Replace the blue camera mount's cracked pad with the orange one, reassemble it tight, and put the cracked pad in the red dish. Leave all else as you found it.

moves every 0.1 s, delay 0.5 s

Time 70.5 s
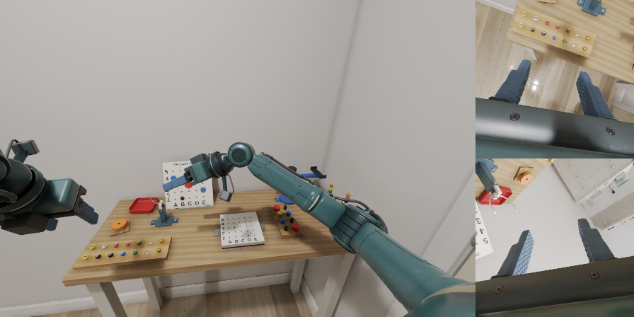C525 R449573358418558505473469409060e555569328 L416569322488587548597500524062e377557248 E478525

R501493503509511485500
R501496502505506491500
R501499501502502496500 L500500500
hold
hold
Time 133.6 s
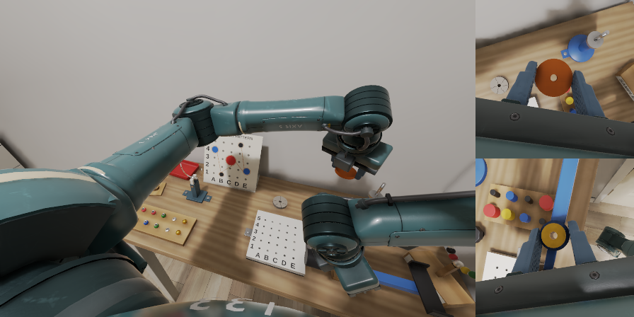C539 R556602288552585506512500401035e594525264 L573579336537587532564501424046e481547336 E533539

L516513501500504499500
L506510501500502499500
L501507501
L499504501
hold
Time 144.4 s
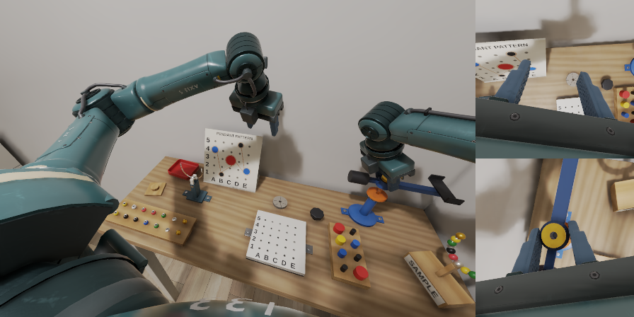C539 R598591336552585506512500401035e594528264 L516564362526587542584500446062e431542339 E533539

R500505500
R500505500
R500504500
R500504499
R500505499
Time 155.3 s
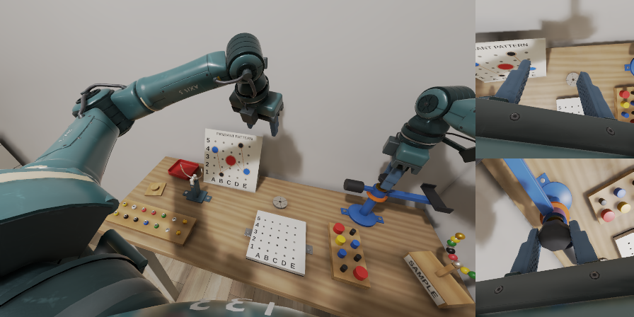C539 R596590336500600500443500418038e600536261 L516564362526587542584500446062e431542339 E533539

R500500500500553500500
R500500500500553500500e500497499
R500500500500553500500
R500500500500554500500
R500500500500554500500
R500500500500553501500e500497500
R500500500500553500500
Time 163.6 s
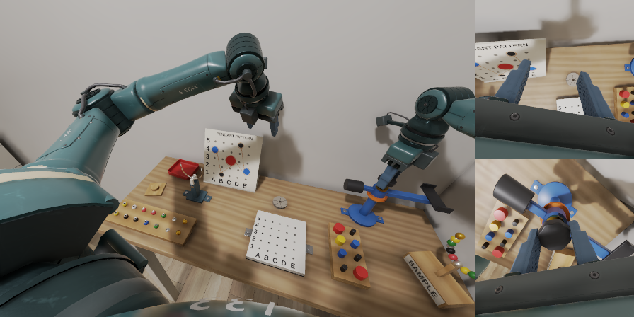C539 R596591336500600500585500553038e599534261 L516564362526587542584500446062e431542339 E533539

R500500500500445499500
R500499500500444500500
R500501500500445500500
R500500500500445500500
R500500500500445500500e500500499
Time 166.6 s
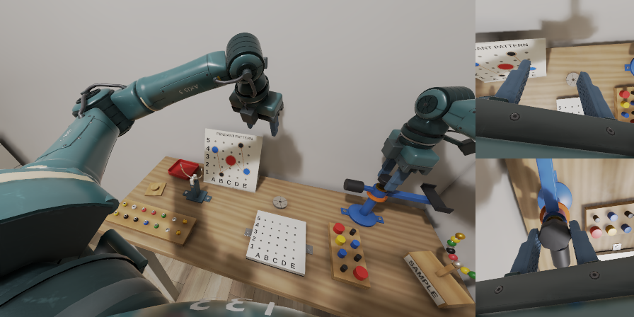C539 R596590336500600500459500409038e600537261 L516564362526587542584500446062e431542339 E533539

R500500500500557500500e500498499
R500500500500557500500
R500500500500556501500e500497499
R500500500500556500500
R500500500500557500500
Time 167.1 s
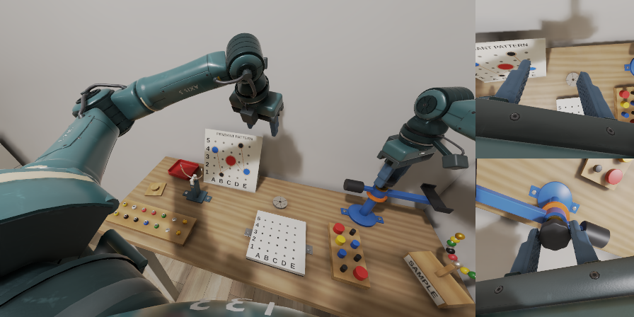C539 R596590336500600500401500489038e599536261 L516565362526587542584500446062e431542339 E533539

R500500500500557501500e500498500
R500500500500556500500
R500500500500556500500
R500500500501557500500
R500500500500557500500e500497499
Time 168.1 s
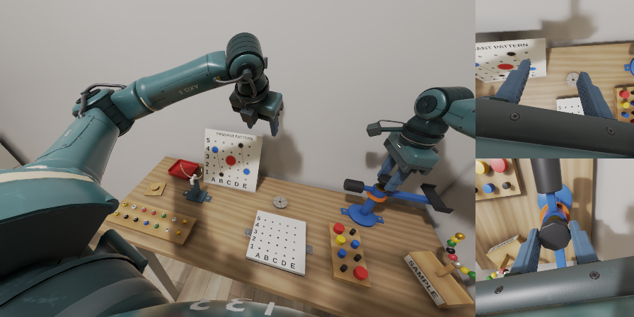C539 R596591336500600500540500592038e599534261 L516564362527587542584500446062e431542339 E533539

hold
R500500500500498500510
R500500500500492500508
R500500500500474500500e500499499
R500500500500456500500
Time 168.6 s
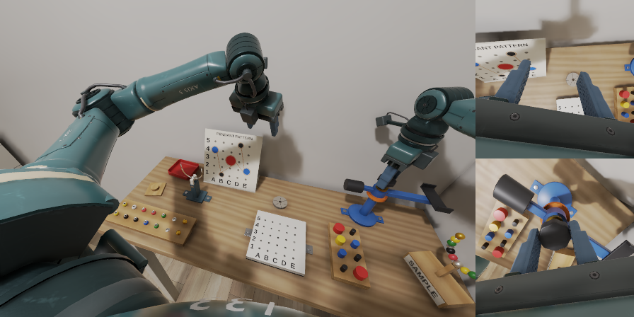C539 R596591336500600500585500553038e599534261 L516564362526587542584500446062e431542339 E533539

R500500500501447500500
R500501500500445500500e500499499
R500500500500444500500
R500499500500444500500
R500500499500444500500
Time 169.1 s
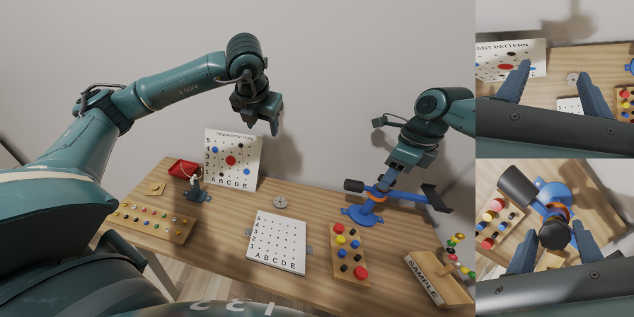C539 R596590336500600500561500579046e599534261 L516564362526587542584500446062e431542339 E533539

R501500500500444500500
R500500500500445500500e500500499
R500501500500445500500
R500500500500445499500
R500500500500445499500e500499499
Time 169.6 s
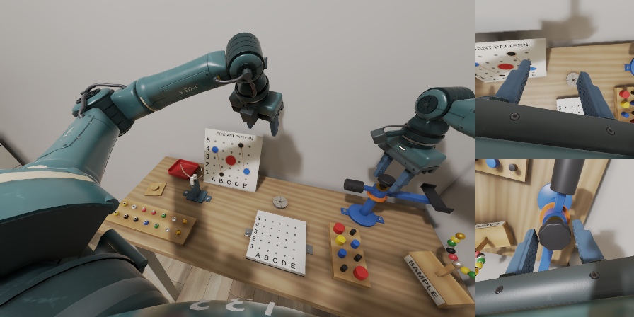C539 R596591336500600500463500593046e600535261 L516564362526587542584500446062e431542339 E533539

R500500500500445500500
R500500500500445500500
R500500500500445500500
R500500500500445500500e500500500
R500500500500444500500
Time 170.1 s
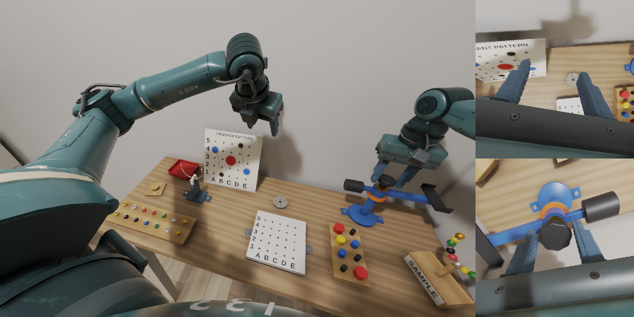C539 R596591336501600500402501518046e600536261 L516564362527587542584500446062e431542339 E533539

R500500500500444500500
R500501500500445500500e500501499
R500500500501445500500
R500499500501444500500
R500500500500448499484e499498502
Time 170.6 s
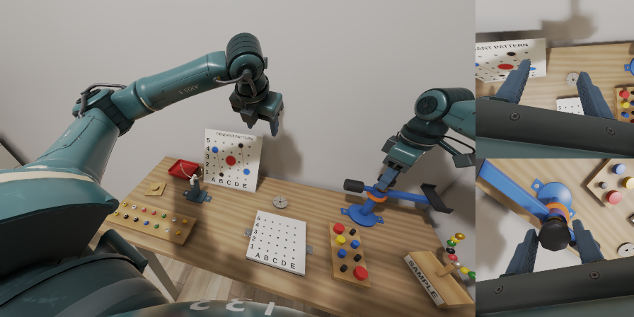C539 R596591336500600500434500425046e600536261 L516565362527587542584500446062e431542339 E533539

R500500500500465499500
R500499500500488500500
R500499500500518500500
R500499500500543500500
R500499500500554500500
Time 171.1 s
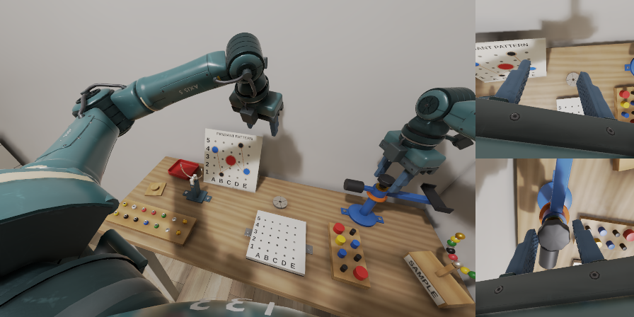C539 R596591336500600500528500404041e600537261 L516564362526587542584500446062e431542339 E533539

R500500500500556501500e500498500
R500500500500557501500
R500500500500556500500
R500499500500557500500
R500499500500556501500e500497500
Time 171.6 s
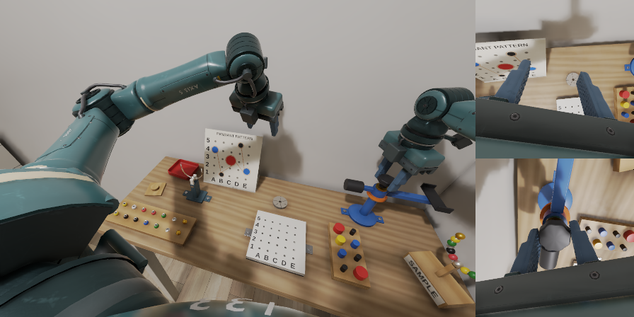C539 R596591336501600500490500401038e600537261 L516564362526587542584500446062e431542339 E533539

R500499500500556501500
R500499500500557501500
R500499500500557501500e500498500
R500499500500557501500
R500499500500556501500
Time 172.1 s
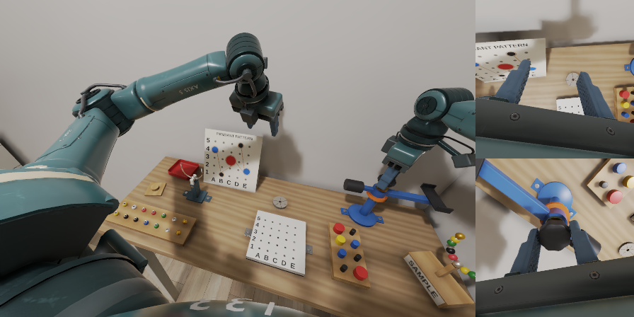C539 R596591336500600500409501459038e600536261 L516564362526587542584500446062e431542339 E533539

R500499500500556501500e500499499
R500499500500557501500
R500499500500557501500e500497498
R500499500501557501500
R500499500501556500500
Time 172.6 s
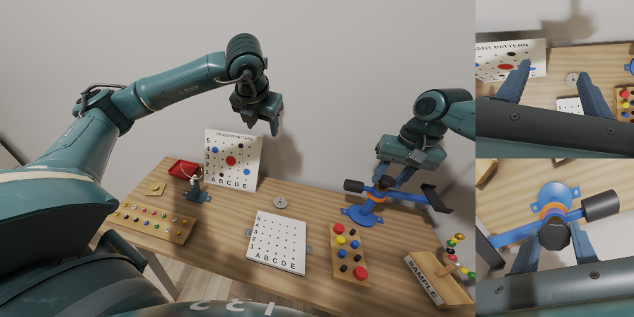C539 R596591336501600500418501558038e600536261 L516565362527587542584500446062e431542339 E533539

R500499500501556500500e501497499
R500499500501557500500
R500499500501556500500
R500499500501553500500
R500499500501534500500e501497500
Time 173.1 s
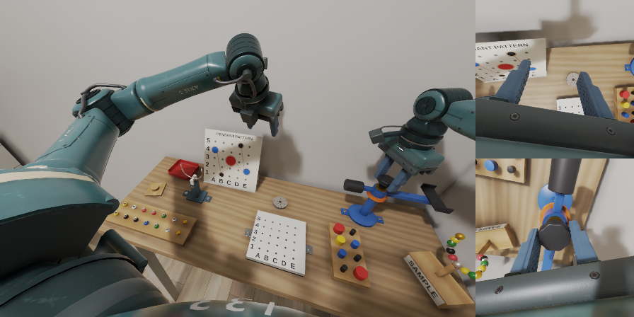C539 R596591336500600499509501600038e599535261 L516565362526587542584500446062e431542338 E533539

hold
hold
hold
hold
hold
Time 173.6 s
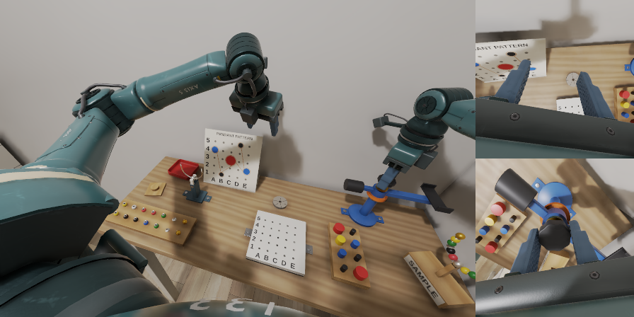C539 R596591336500600500584500554038e599534261 L516564362526587542584500446062e431542338 E533539

R500499499
R500498499
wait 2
R500498499500498499510
R500498499500492499508
R500499500501474500500
R500501500500455500500
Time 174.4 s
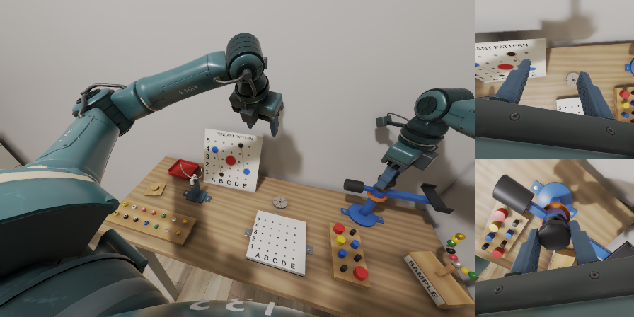C539 R596591336500600500585500553038e599534261 L516565362526587542584500446062e431542338 E533539

R500501500500446500500e500501500
R500500500500445500500
R500499500500445500500
R500501500500445500500e500501499
R500500501501445500500
R500500500501445500500
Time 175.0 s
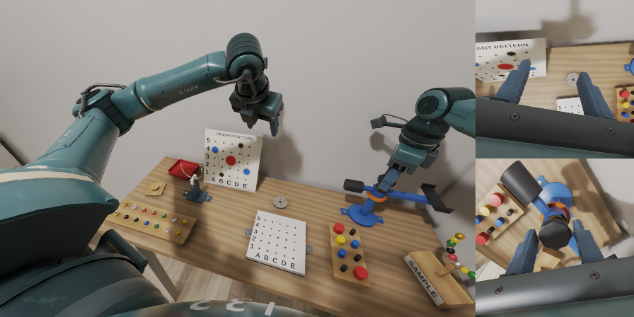C539 R596591336500600500552500586046e600534261 L516565362526587542584500446062e431542339 E533539

R500500500500445499500
R500500500500445499500e499500502
R500500500500445500500
R500500500500445500500
R500500500500445500500e500500499
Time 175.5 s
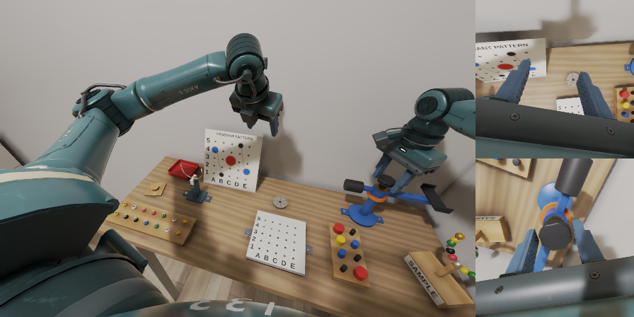C539 R596591336500600500454499589046e600536261 L516565362527587542584500446062e431542339 E533539

R500500500500445500500
R500500500500445499500
R500501499500444499500e500499501
R500500500500444500500
R500499500500445500500
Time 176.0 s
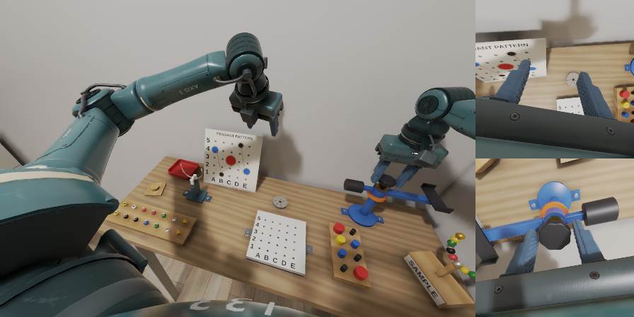C539 R596591336500600500400500507046e600536261 L516564362526587542584500446062e431542339 E533539

R500500500500445500500
R500500500500444500500e500501499
R500500500500445500500
R500500500501449499484
R500500500501465500500
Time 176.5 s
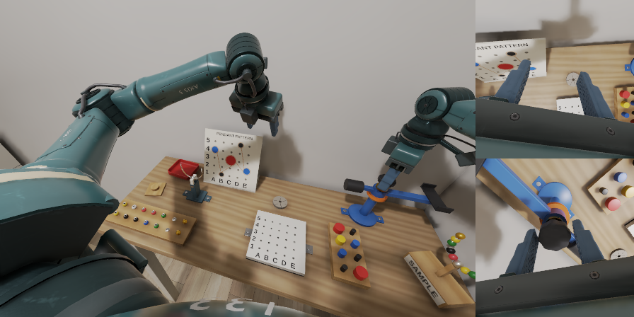C539 R596590336500600500442500419046e600536261 L516564362526587542584500446062e431542339 E533539

R501500500500487500500
R501500500500518500500e499496502
R501500500500543500500
R501500500499554500500
R501500499499557500490
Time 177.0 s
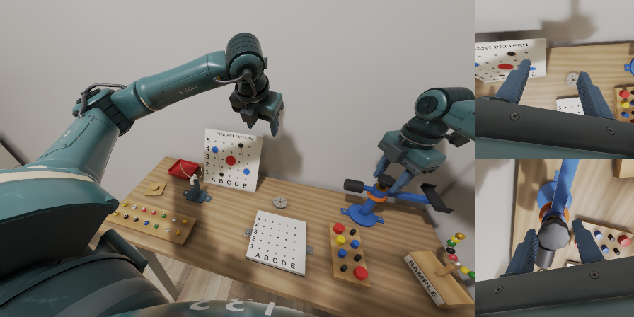C539 R596591336500600501534500406039e600537261 L516564362527587542584500446062e431542339 E533539

R501500499499557500500e499497500
R501500499499557501500
R501500499500557501500
R500500499499557501500
R500500499499557501500e499497500
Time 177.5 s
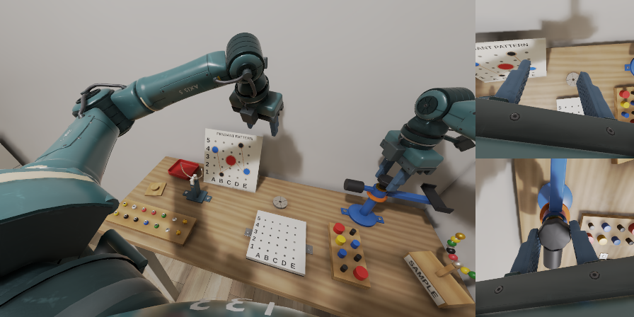C539 R596591336500600501480501402038e600537261 L516564362527587542584500446062e431542339 E533539

R500500499499557501500
R500500499499557501500
R500500499500556501500
R500500499500556501500e500498500
R500500499500557501500
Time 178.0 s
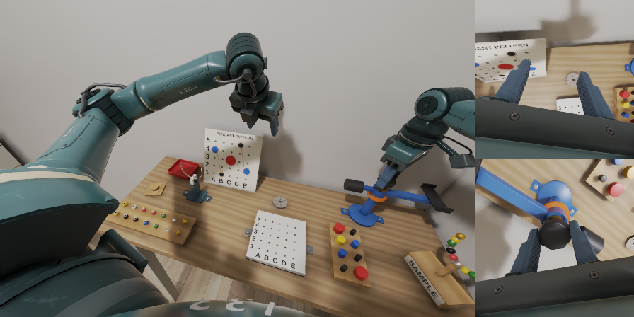C539 R596591336501600501405501469038e600536261 L516564362526587542584500446062e431542339 E533539

R499500499500556501500
R499500499501556501500e502497498
R499500499501557501500
R499500499501557501500
R499500500501557501500e501498498
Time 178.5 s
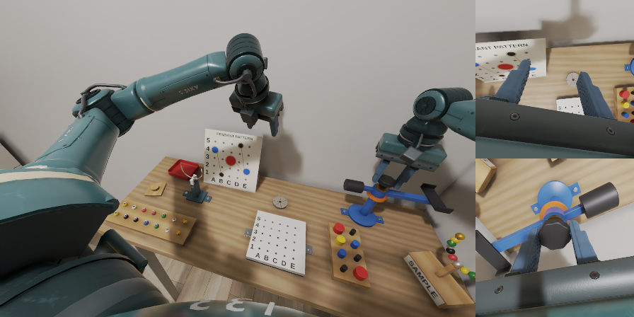C539 R596591336501600500425501566038e599535261 L516565362526587542584500446062e431542338 E533539

R499500500501556501500
R499500500501556500500
R499500500501552500500
R500500500501533500500
hold
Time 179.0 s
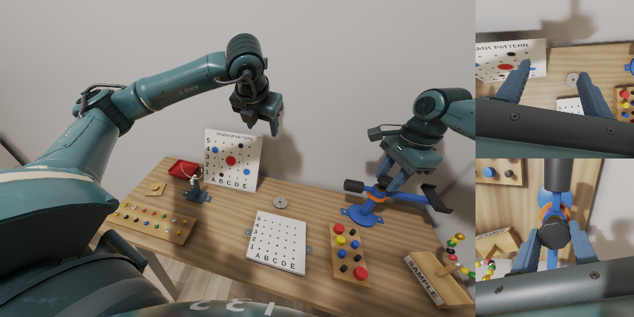C539 R596591336501600499520501598038e599535261 L516565362527587542584500446062e431542338 E533539

R500500500501502500500
hold
R500500500501500500510
R500500500501498500509
R500500500500492499500e499496501
